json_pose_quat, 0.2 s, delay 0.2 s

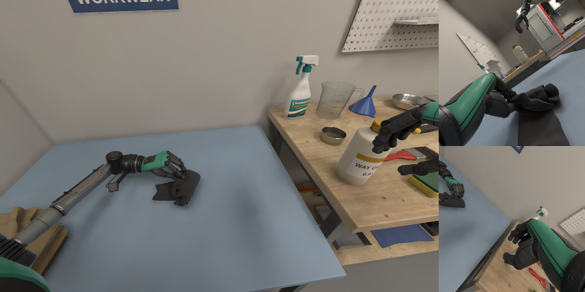R 411 -213 1112, 21 15 -97, 79 55 26, 30, tips 15 24 124, 21 69 125, 4 69 125, -13 70 122, -28 72 109. L 488 264 855, 20 -67 -72, -22 68 -70, 3, tips 14 -35 125, 24 -52 126, 4 -53 126, -13 -47 122, -27 -49 109. Base. Head 14 33. Camera 137 22 1316, 75 20 -63, 24 -97 -3
{"right": {"position": [0.411, -0.213, 1.112], "rotation": [0.061, 0.459, 0.879, 0.117], "gripper": 0.030, "thumb": [0.015, 0.024, 0.124], "index": [0.021, 0.069, 0.125], "middle": [0.004, 0.069, 0.125], "ring": [-0.013, 0.070, 0.122], "little": [-0.028, 0.072, 0.109]}, "left": {"position": [0.488, 0.264, 0.855], "rotation": [0.052, -0.139, 0.915, -0.374], "gripper": 0.003, "thumb": [0.014, -0.035, 0.125], "index": [0.024, -0.052, 0.126], "middle": [0.004, -0.053, 0.126], "ring": [-0.013, -0.047, 0.122], "little": [-0.027, -0.049, 0.109]}, "base": [0.000, 0.000, 0.000], "head": [0.244, 0.574]}

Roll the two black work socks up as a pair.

{"right": {"middle": [0.004, 0.070, 0.125], "little": [-0.027, 0.073, 0.109]}, "left": {"position": [0.484, 0.276, 0.839], "rotation": [0.067, -0.173, 0.904, -0.385], "gripper": 0.000, "thumb": [0.018, -0.062, 0.114], "index": [0.020, -0.036, 0.119], "middle": [0.005, -0.044, 0.122]}}
